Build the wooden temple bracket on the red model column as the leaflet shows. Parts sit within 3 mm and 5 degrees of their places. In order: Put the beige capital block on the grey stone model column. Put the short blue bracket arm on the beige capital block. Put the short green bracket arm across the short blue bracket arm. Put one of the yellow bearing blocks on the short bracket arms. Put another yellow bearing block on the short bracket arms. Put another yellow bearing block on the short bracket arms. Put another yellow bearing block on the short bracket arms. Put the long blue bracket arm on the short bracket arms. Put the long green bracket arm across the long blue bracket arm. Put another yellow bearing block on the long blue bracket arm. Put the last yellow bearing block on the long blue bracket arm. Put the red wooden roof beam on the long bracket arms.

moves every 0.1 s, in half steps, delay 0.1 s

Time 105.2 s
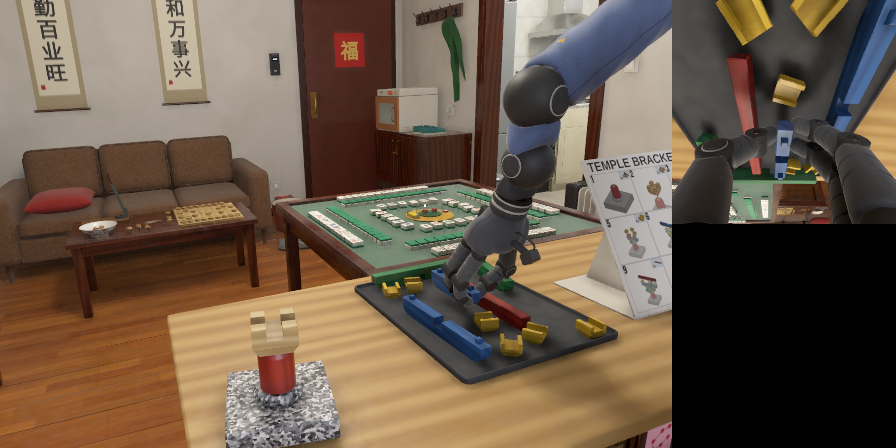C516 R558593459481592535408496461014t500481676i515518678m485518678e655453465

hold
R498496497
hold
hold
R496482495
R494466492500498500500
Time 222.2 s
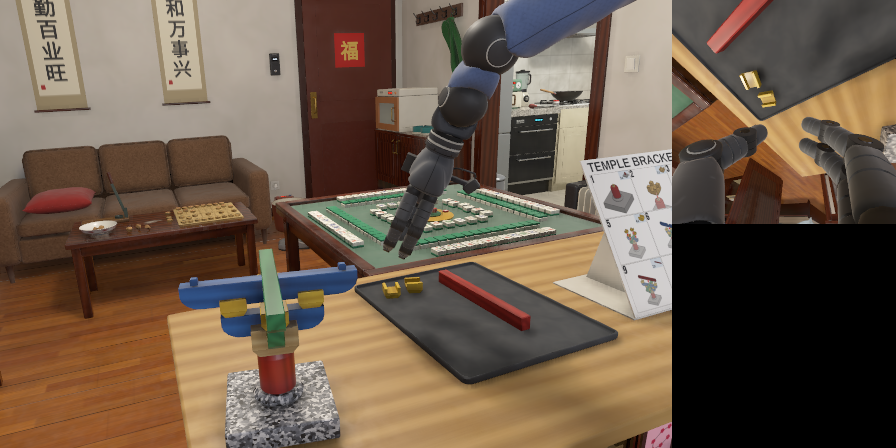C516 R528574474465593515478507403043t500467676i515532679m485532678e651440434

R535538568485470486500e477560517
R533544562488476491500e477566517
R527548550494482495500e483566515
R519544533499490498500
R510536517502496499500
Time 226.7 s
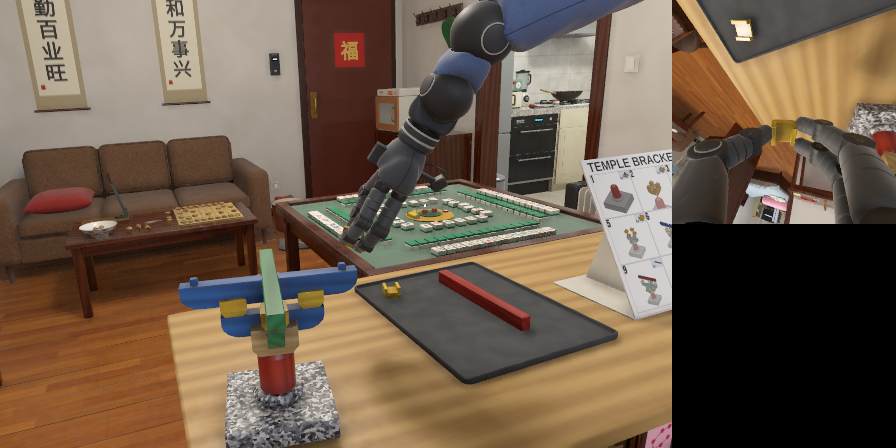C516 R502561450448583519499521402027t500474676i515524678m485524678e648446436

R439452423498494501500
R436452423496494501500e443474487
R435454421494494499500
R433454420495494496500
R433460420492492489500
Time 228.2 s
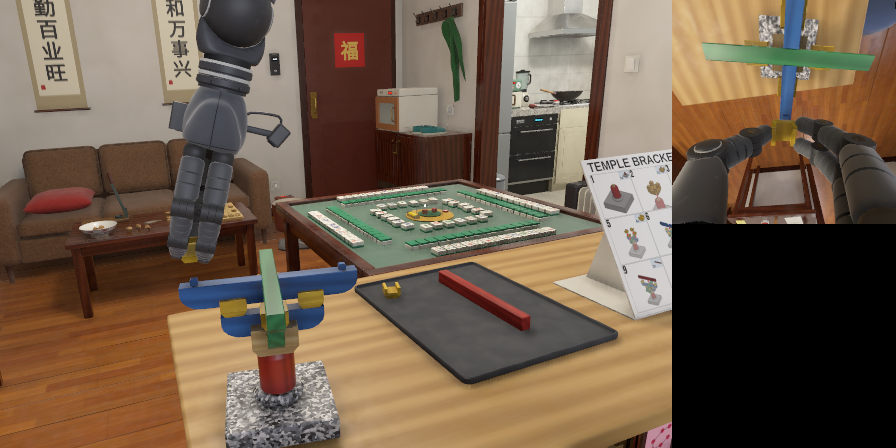C516 R456547394473596493518497402027t500474676i515524678m485524678e584434413

hold
hold
R502498499
hold
R502500499
R503500498
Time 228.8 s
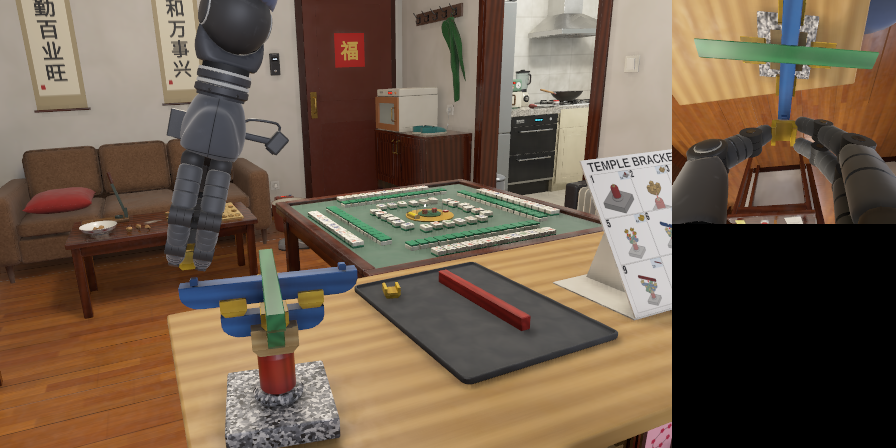C516 R455547394473596493518498402027t500474676i515524678m485524678e584435413

hold
hold
hold
R499500498
R499504498
R500508497498500501500
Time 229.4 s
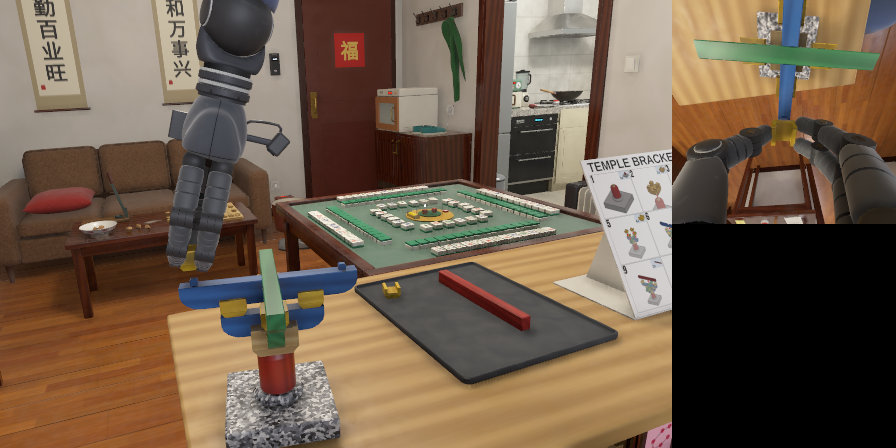C516 R456548394473596493518498402027t500474676i515524678m485524678e584435413

R499510496498502501500
R500510497
R500508497
R499504498
R499504498
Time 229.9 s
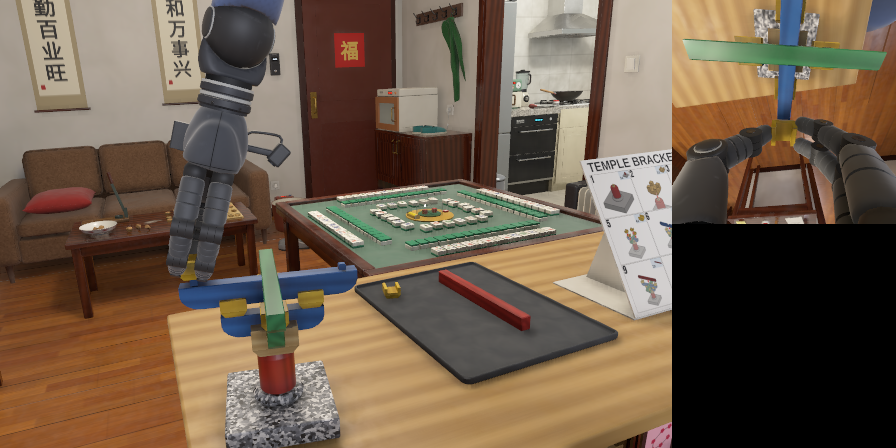C516 R455551394472596492517497402027t500474676i515524678m485524678e584437414

R502504499
R502504499
R500504497
R500506497
R500506497
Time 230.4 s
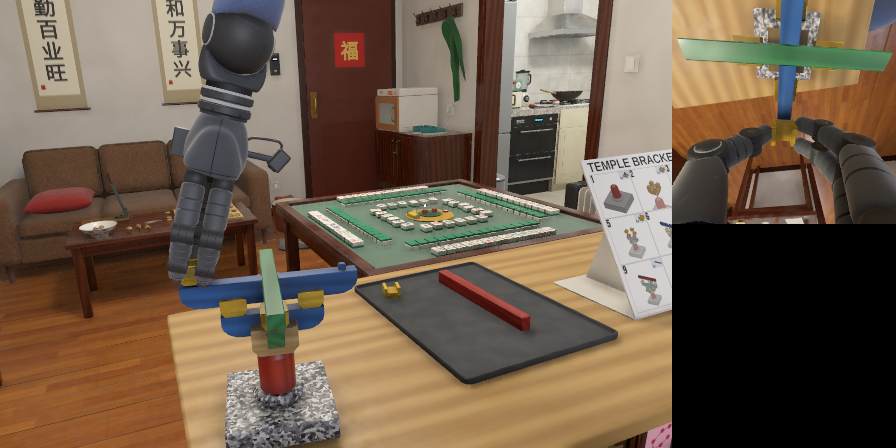C516 R455553394472596492517497402027t500474676i515524678m485524678e584439414

Re499500498
hold
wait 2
Rt500506498i500495498m500495498
Rt500501500i500499500m500499500
Rt500499500i500501500m500501500
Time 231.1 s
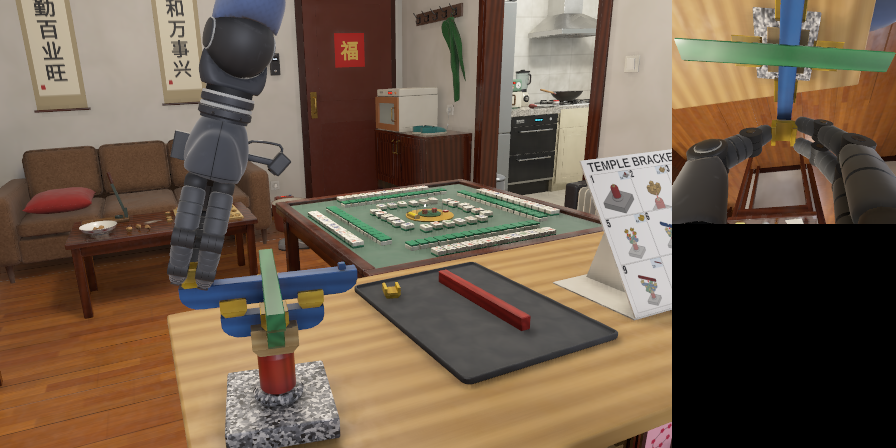C516 R455553394472596492517497402028t500474676i515524678m485524678e583438414

Rt500498500i500503500m500503500
Rt500498500
hold
Ri500502500m500502500
hold
R500492497t500497500i500503500m500503500
R502476499
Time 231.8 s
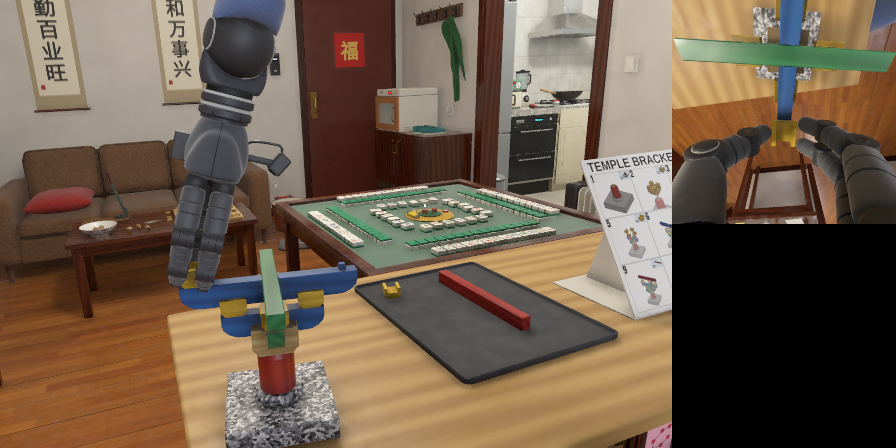C516 R456553394472596492517497402035t500471676i515528678m485528678e584438414

R505464504i500502500
R515462517500504500500
R527466533501510502500
R541474549504520505500
R548484559506528508500
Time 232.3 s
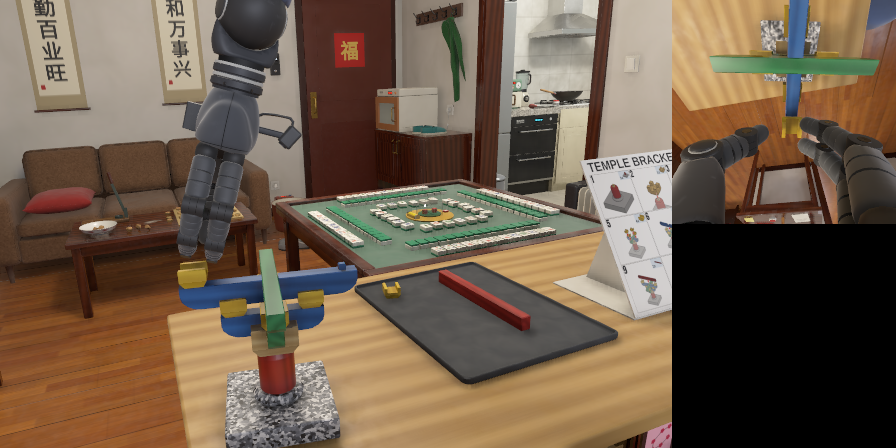C516 R460545399471596495512498401039t500468676i515530678m485530678e589434415

R551494559507530512500e573502535
R550502558509532516500
R548508554509532518500
R545512551509532518500
R545516554509532518500
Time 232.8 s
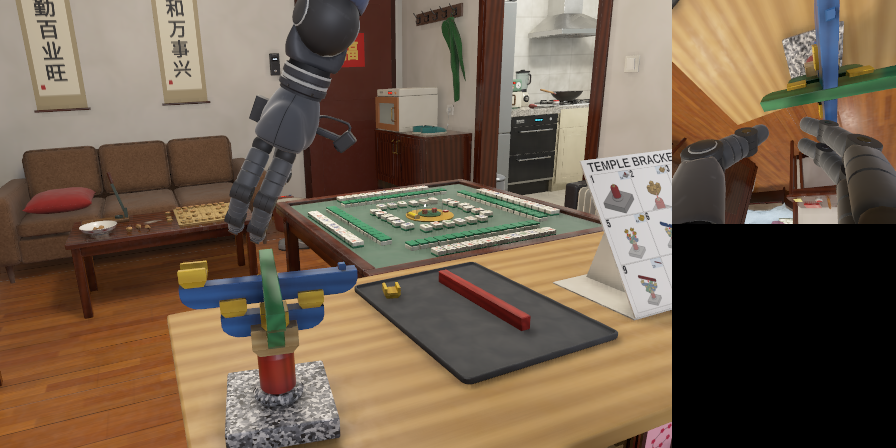C516 R474546418458590514479505402039t500468676i515530678m485530678e612436426

R545520554507534517500e556524526
R546526556506534515500e548524522
R546528558504536512500e541526519
R547532560499536508500e533532518
R548534562496538505500e529530516
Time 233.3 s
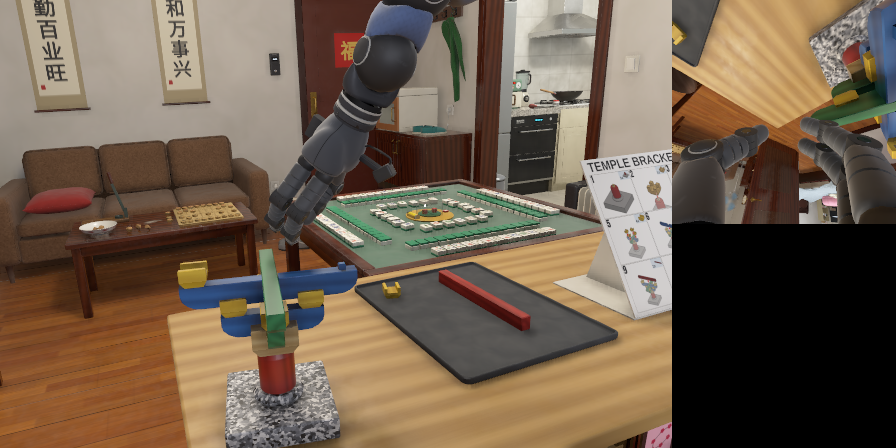C516 R486552433453583530451504413039t500468676i515530678m485530678e623441431

R548534562495538504500e522530513
R546534558494538505500e519534513
R545534561494538505500e519534513
R545534561494536502500e516532511
R544534560489534498500e509528508
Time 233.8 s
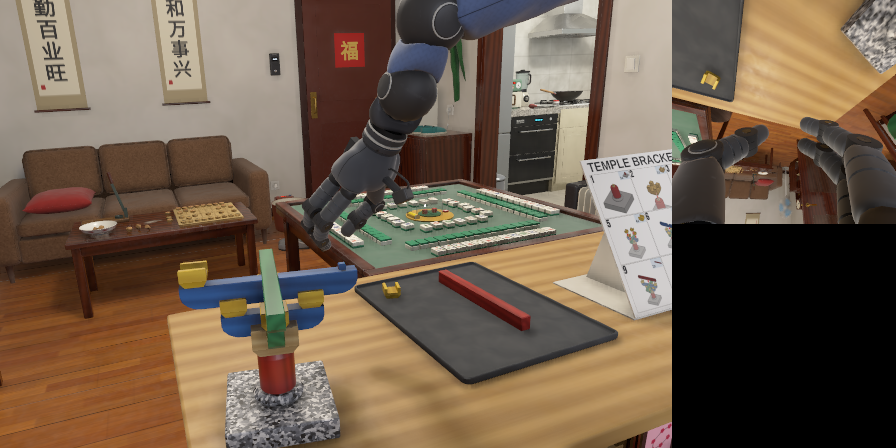C516 R499562451462583540423496436039t500468676i515530678m485530678e630449435

R542530556484534495500
R538526552481532491500
R533526548477528489500
R532524546474526489500
R533524548473524487500
